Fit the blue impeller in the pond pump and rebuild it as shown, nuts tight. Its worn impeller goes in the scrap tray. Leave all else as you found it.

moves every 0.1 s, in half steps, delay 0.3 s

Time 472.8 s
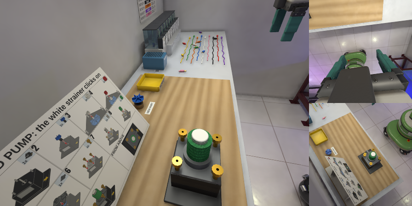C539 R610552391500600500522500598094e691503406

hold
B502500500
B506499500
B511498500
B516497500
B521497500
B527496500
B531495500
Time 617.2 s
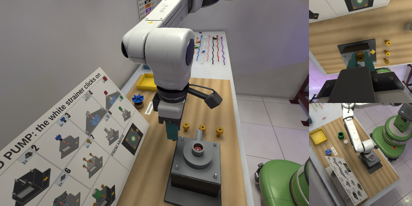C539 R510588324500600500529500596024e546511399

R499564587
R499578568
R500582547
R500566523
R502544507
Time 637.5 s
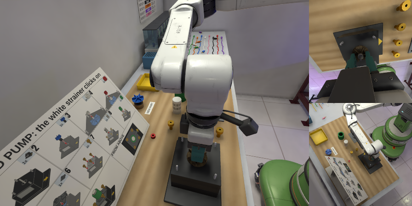C539 R524596308500600500529500596031e538517387

hold
R500498500
hold
hold
hold
hold
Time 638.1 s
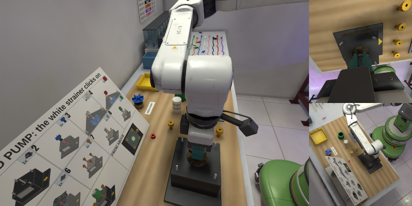C539 R525596308500600500529500596015e538517387

R500490500
R500478500
R500466500
R499460504
R491464520
R477474541
R464490566e535494551
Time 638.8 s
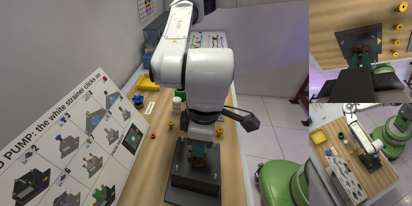C539 R524591308500600500529500596015e538513388

R455504584e543500558
R452514593e546508555
R452520593e543506547
R452528591e539512539
R454538588e535518534
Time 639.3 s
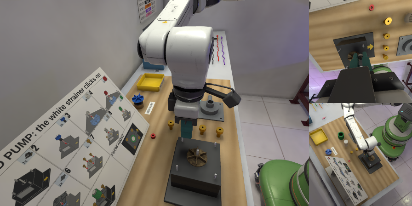C539 R518588321500600500529500596015e545511397

R454542586
R456550582
R458560576
R463570568
R474580550
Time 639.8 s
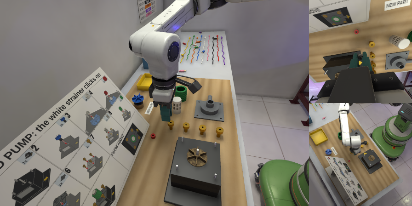C539 R505596345500600500529500596015e555515407

R484584533
R493568514
R498544506
R500524500
R501516498
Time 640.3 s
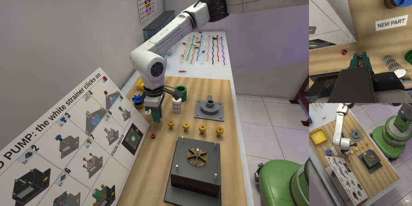C539 R497615360501600500529500596015e557526407

hold
R500502500
hold
hold
R500500500500500500516
